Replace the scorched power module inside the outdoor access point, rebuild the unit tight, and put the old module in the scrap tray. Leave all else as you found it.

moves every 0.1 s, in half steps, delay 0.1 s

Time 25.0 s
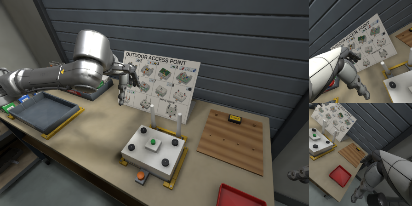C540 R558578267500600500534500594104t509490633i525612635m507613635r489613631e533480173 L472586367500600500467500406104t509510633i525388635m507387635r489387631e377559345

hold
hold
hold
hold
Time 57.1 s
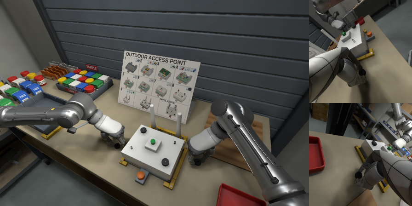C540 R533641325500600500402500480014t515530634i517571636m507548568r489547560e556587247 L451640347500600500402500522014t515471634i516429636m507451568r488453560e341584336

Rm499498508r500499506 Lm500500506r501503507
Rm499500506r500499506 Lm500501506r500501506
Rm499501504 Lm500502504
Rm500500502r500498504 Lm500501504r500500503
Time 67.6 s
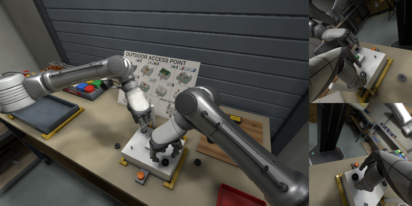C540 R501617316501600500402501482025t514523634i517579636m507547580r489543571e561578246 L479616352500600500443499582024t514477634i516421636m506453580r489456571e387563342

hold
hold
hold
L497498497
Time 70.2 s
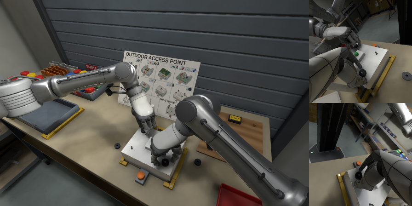C540 R502622315500600501402500482021t514525635i517576636m507547580r489543571e560581244 L482622352500600500443500582020t514475634i517424635m506453581r489456571e390567341

R496502499500536500500 L496502499500538500500
R499498499500568500500 L499498499500566500500
R501498496500584500500 L501496496500550500500
R501498496501588501500 L500496494500520500500
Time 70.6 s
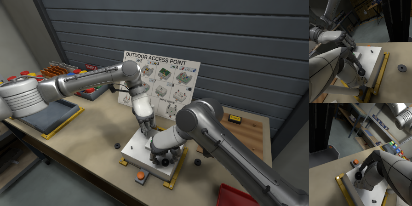C540 R501623315501600500400501508021t514525635i517576636m507547580r489543571e562582238 L481623352500600500466500594020t514475634i517424635m506453581r489456571e399565338

R494498497503588500500
R492498500503582500500
R494498500501550501500
R499498499501518501500
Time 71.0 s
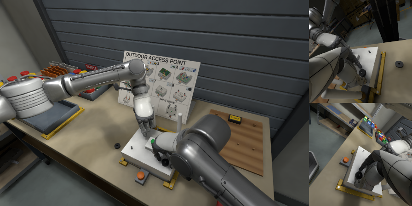C540 R501623315501600500425501566021t514525635i517577636m507547580r489543571e564585225 L481622352500600500474500597020t514475634i517424635m506453581r489456571e402565337

hold
hold
R496498499t501504500i500497500 Lt501497500
R496498502t501507500i499494500 L499498499t501494500i500504500
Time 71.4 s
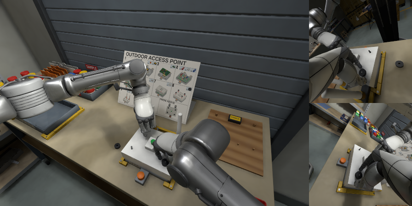C540 R502623315500600500431500572021t514525635i517577636m507547580r489543571e564586224 L482622352500600500474500597020t514475634i517424635m506453581r489456571e402565337

Lt501494500i500507500
R497498500500494500500t501506500i500494500 L499498499500494500500t501495500i500504500
R499500499500458500500t501505499i501495499m500500499 L497498497501458501500t501496500i500504500e452506516
R497500500500418497500t502517495i503484495m500500497r500501498e502470551 L496498499501418501500t500500499
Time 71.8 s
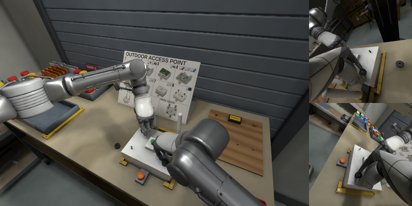C540 R502623316500600500429500571012t515530635i516571636m507547580r489543571e564586224 L482622352500600500472500596012t515470634i517429635m506453580r489456571e402565337

R494498500499402499500t503527490i505473489m500500496r500500497 L493498499500400497500t501486496i501512497m500500498r500500499
R493498499499398501500t503531487i506469486r500500497 L494500497500398497500t503472490i504525490m500500496r500500497
R496498496500398500500t504536484i506466484m500500497r500500497 L497498497500398497500t505461482i507537481
R497496494499404499500t504537483i506465483m500500497r500500497 L498498496500404497500t504463482m500500497r500500497
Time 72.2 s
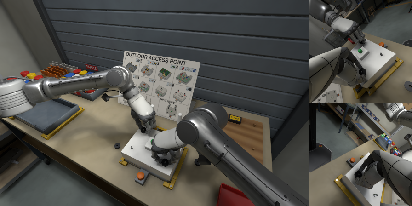C540 R501623316500600501401500511008t516533634i517568635m507547577r489543568e563580237 L482623353498600501418498558008t516467633i517432635m507453579r489456570e381567343

R498496496499440499500t504538482i507463482m500500497r500500497 L497496494498440496500t505462482m500500497r500500497
R498496496499478499500t504536483i507465483m500500497r500501497 L498496493t505462482m500500497r500500497
Rt504532486i506469486m500500497r500501497 L500496494501496499500t504463482m500500497r500500497
Rt503528488i505472488m500500497r500501497 Lt504464483i506534483m500500497r500499497
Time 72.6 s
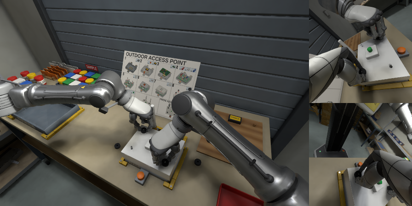C540 R501623316500600501406500466007t516534634i517567635m507547573r489544565e559579249 L481623353500600500401500516007t516466633i517433635m507453575r489456566e371569343

Rt502525490i504475490m500500497r500501497 Lt504466485i506532485m500500497r500499497
Rt501518494i503482494r500501499 Lt502475491i504524491
Rt500507498i501494498m500500501r500500501 L500496494t501491498i501509498m500500501r500501501
Rt500501500i500501500r500499502 Lt500501500i499500500m500500502r500501502
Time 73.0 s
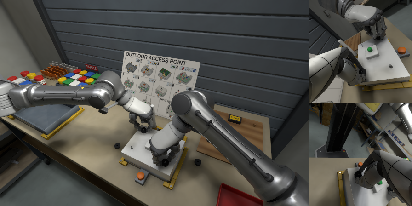C540 R501623316500600501406500465008t516533634i516568635m507547570r489545561e559579249 L481623353500600500401500515007t516466633i517432635m507453571r489455562e370569343

Rt500501500
Rt500501500 Lt500500499i500499499
Rt500500499i500500499 Lt500499499
Rt500498499i500502500 Lt500500499i500498500
